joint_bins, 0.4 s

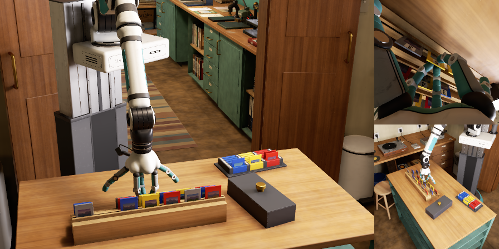R joints 30 63 85 0 32 -72, 566 -287 59, 0 0 -100, 74 67 0, 152, tips 0 -119 127, 13 -4 147, 69 95 129, -9 13 147, -15 -5 147. Torso joints 860. Base. Camera 1633 -1193 858, -65 66 -38, 72 70 0

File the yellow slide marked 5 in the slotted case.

128 128 128 128 128 128 240 128 128 128 124 129 126 128 128 128 129 126 128 129 128 128 128 128 128 128
